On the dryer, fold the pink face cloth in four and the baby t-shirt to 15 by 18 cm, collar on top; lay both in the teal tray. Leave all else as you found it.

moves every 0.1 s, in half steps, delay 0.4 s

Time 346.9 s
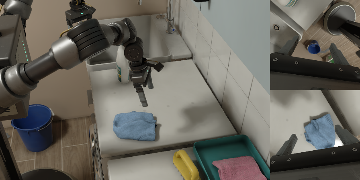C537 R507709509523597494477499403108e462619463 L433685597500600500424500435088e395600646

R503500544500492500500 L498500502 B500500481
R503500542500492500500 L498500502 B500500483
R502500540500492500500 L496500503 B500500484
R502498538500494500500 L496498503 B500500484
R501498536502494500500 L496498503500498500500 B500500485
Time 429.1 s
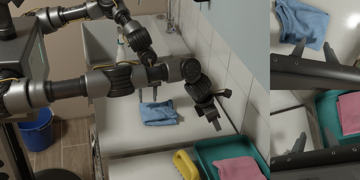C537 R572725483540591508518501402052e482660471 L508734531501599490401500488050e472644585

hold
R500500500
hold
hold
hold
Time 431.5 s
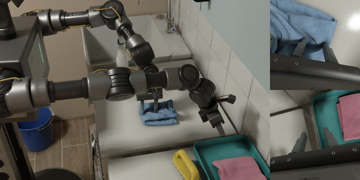C537 R576730483540591507518500402049e481667474 L509748529501599490401500488046e473654581

L477502497
L477502497
L477502497
L485502497
hold
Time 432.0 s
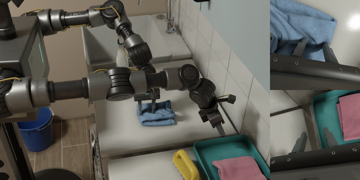C537 R576730483540591507518500402049e481667474 L506748528501599490401500488046e473653583

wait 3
L496502499
L491502498
L485502497500498500500
L479502496
L473502497500498500500
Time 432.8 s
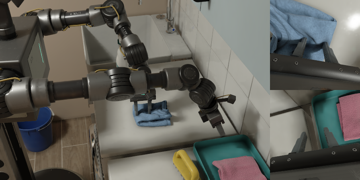C537 R576730483540591507518500402049e481667474 L502748527501599490401500488046e473653584

L471502496500498502500
L468502494
L468502494500498502500
L468502494
L468502494500496500500
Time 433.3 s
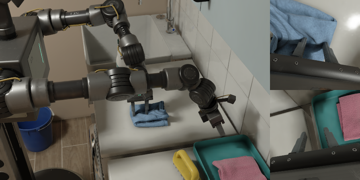C537 R576730483540591507518500402049e481667474 L498748527502599490401501487046e473653585

L468502494
L471502496
L471502496500498502500
L473502495
L477502497
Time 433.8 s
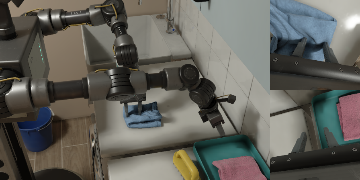C537 R576730483540591507518500402049e481667474 L490748525502599490401501485046e474653586

L483504497
L487502499500498502500
hold
L496502499
hold
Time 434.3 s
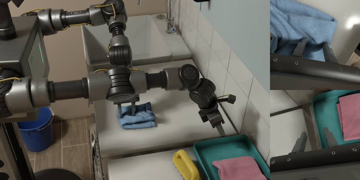C537 R576730483540591507518500402049e481667474 L484748524502599490401501483046e474653586

hold
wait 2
R494508493502502500500e504486479 L498492500
R483510489502500498495e508472451 L498482500
R473510487e507462417 L500472498
R469506490499498496492e506474399 L500468498500500500497
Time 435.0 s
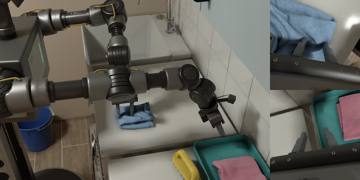C537 R576730483540591507518500402049e481667474 L482748524502599490402500482046e474653586

R473508489501500494500e501488404 L498470500498500498496
R482512491501500494500e498498431 L496478503496500499500
R489520496501500496500 L491484508494500499500
R494522501502500498496 L486486513494500499500
R498524500 L481486516494500499500
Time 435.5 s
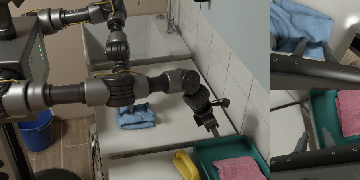C537 R570733480543590508518500402041e483661459 L482742524502599490402500482043e473650587

R500526498500500500497 L475488519492500500500
R502530498 L468492523492500500500
R502532500 L467494527494500499497
R502526502 L470496524494500499500
R502520500 L477498519
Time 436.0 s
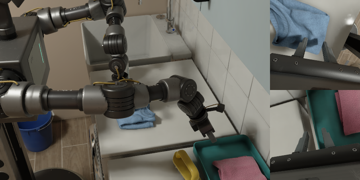C537 R569738479546589508518500402034e482662448 L479738526503599484402500482042e472648593

L486500509
R500504500
R500500500
hold
hold
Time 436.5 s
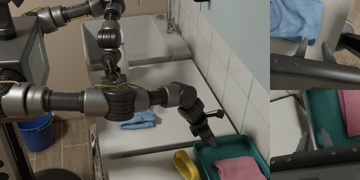C537 R569745479545589508518500402034e482667450 L472737532504598479402500482039e471648604

hold
R500498500500500498492
hold
hold
R500500500500500500492
hold
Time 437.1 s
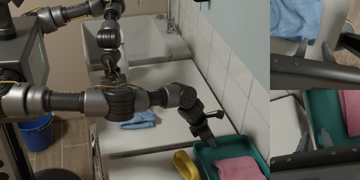C537 R569745479546589508518500402034e482668450 L472737532504598479402500482039e471648604

R498500500500500500496
R500500500500500500492
R500500498500500500493
R500500500500500500495
R500500500500500500497
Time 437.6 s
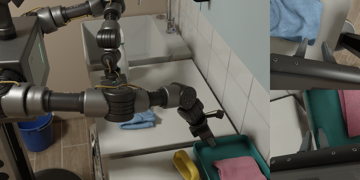C537 R569745479546588508518500402017e482667449 L472737532504598479402500482039e471648604

R500498500500500500497
hold
hold
hold
hold
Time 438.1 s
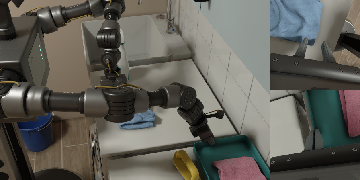C537 R569745479546588508518500402003e482668449 L472737532504598479402500482039e471648604

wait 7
R496494509
R494492520502500500500
R493492534
R490496543
R489498547
R489496545
R489496545
